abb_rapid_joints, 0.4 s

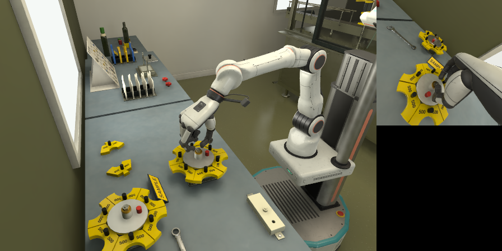R joints -14 11 82 -12 54 -19, 699 192 120, 6 2 -100, 95 30 6, 8, tips 24 45 154, 25 88 157, 9 61 105, -14 57 94, -30 55 84. Torso joints 277. Camera 894 895 700, -19 -82 -55, -97 24 -3
MoveAbsJ [-14.2,11.1,82.0,-11.6,54.4,-18.9], vmax, fine, tool0;
g_MoveTo 8.4;
Set_thumb [24.3,45.3,154.4];
Set_index [25.0,88.5,156.8];
Set_middle [8.7,61.5,105.3];
Set_ring [-13.7,57.1,93.7];
Set_little [-30.4,55.2,84.4];
Set_torso [276.8];

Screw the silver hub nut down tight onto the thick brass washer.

MoveAbsJ [-14.3,10.8,82.8,-11.5,53.7,-18.4], vmax, fine, tool0;
g_MoveTo 8.1;
Set_thumb [24.2,45.5,154.4];
Set_index [24.9,87.7,156.6];
Set_middle [8.6,61.8,105.9];
Set_ring [-13.7,57.0,93.7];
Set_little [-30.1,55.3,84.3];
